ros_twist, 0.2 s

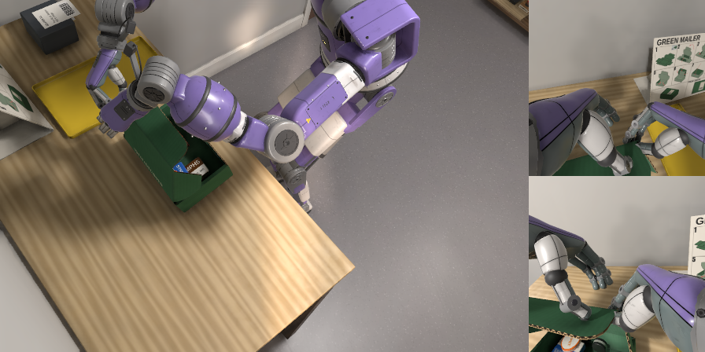R 624 30 213, -23 62 -75, 97 16 -16, 0, tips 13 37 124, 21 48 125, 4 51 124, -12 48 121. L 629 59 251, -20 -57 -80, -91 -20 37, 60, tips 14 -7 124, 21 -82 126, 4 -82 126, -13 -83 122. Base. Camera 758 765 1201, -32 -39 -87, -88 45 13

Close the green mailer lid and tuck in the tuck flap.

right_twist: {linear: {x: 0.019, y: 0.004, z: -0.011}, angular: {x: -0.03, y: 0.17, z: 0.01}}
right_gripper: {position: 0.000}
right_thumb: {thumb_x: 0.005, thumb_y: 0.003, thumb_z: 0.000}
right_index: {index_x: 0.000, index_y: 0.000, index_z: 0.000}
right_middle: {middle_x: 0.000, middle_y: 0.000, middle_z: 0.000}
right_ring: {ring_x: 0.000, ring_y: 0.000, ring_z: 0.000}
left_twist: {linear: {x: 0.027, y: 0.003, z: -0.006}, angular: {x: -0.02, y: 0.12, z: 0.01}}
left_gripper: {position: 0.071}
left_thumb: {thumb_x: 0.003, thumb_y: -0.015, thumb_z: 0.000}
left_index: {index_x: 0.000, index_y: 0.000, index_z: 0.000}
left_middle: {middle_x: 0.000, middle_y: 0.000, middle_z: 0.000}
left_ring: {ring_x: 0.000, ring_y: 0.000, ring_z: 0.000}
cmd_vel: {linear: {x: 0.000, y: 0.000}, angular: {z: 0.00}}
